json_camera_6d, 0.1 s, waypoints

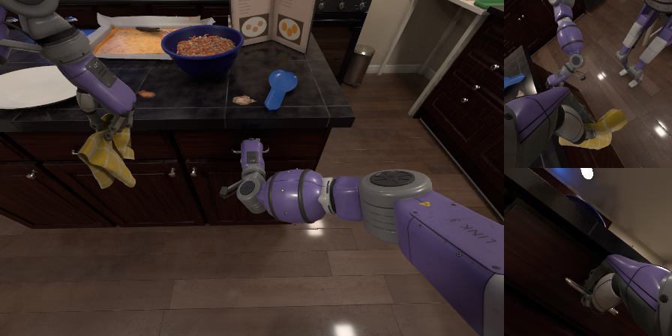R -13 -55 699, -1 -11 99, -2 -99 -11, 0, tips 16 42 123, 23 53 124, 4 53 124, -13 57 121. L -287 -73 408, -50 54 68, -87 -30 -40, 0, tips 15 -39 125, 22 -52 126, 2 -49 125, -12 -47 122. Base. Head 0 52. Camera 1317, 0 -62 -78
{"right": {"position": [-0.013, -0.055, 0.699], "rotation": [-1.000, 0.017, -0.007, -0.016, -0.994, -0.107], "gripper": 0.000, "thumb": [0.016, 0.042, 0.123], "index": [0.023, 0.053, 0.124], "middle": [0.004, 0.053, 0.124], "ring": [-0.013, 0.057, 0.121]}, "left": {"position": [-0.287, -0.073, 0.408], "rotation": [0.014, 0.785, -0.619, -0.866, -0.301, -0.400], "gripper": 0.000, "thumb": [0.015, -0.039, 0.125], "index": [0.022, -0.052, 0.126], "middle": [0.002, -0.049, 0.125], "ring": [-0.012, -0.047, 0.122]}, "base": [0.000, 0.000, 0.000], "head": [0.001, 0.899]}

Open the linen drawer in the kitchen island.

{"right": {"position": [-0.014, -0.055, 0.692], "rotation": [-1.000, 0.015, -0.008, -0.014, -0.993, -0.114], "gripper": 0.000, "thumb": [0.019, 0.069, 0.108], "index": [0.020, 0.039, 0.117], "middle": [0.005, 0.046, 0.120], "ring": [-0.012, 0.054, 0.119]}, "left": {"position": [-0.287, -0.072, 0.408], "rotation": [0.016, 0.786, -0.618, -0.867, -0.297, -0.400], "gripper": 0.000, "thumb": [0.018, -0.069, 0.110], "index": [0.019, -0.032, 0.117], "middle": [0.005, -0.040, 0.120], "ring": [-0.012, -0.048, 0.122]}, "base": [0.000, 0.000, 0.000], "head": [-0.008, 0.896]}
